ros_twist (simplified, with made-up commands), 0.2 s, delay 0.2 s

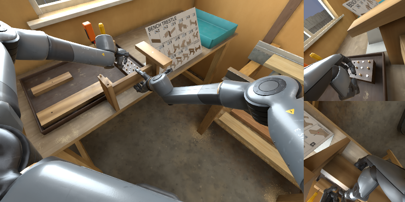R 624 246 947, 54 84 -2, 0 -2 -100, 63, tips 17 7 124, 27 87 125, 6 87 124, -16 88 121. L 692 365 940, 1 0 -100, -99 -15 -1, 2, tips 18 -32 106, 25 -59 107, 6 -44 74, -13 -41 66. Base. Camera 121 21 1465, 57 17 -80, 29 -96 0

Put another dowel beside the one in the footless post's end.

right_twist: {linear: {x: 0.000, y: 0.000, z: 0.000}, angular: {x: 0.00, y: 0.00, z: 0.00}}
right_gripper: {position: 0.048}
right_thumb: {thumb_x: 0.000, thumb_y: 0.000, thumb_z: 0.000}
right_index: {index_x: 0.000, index_y: 0.000, index_z: 0.000}
right_middle: {middle_x: 0.000, middle_y: 0.000, middle_z: 0.000}
right_ring: {ring_x: 0.000, ring_y: 0.000, ring_z: 0.000}
left_twist: {linear: {x: 0.019, y: 0.002, z: -0.028}, angular: {x: 0.01, y: -0.01, z: 0.03}}
left_gripper: {position: 0.008}
left_thumb: {thumb_x: 0.000, thumb_y: 0.000, thumb_z: 0.000}
left_index: {index_x: 0.000, index_y: 0.000, index_z: 0.000}
left_middle: {middle_x: 0.000, middle_y: 0.000, middle_z: 0.000}
left_ring: {ring_x: 0.000, ring_y: 0.000, ring_z: 0.000}
cmd_vel: {linear: {x: 0.000, y: 0.000}, angular: {z: 0.00}}
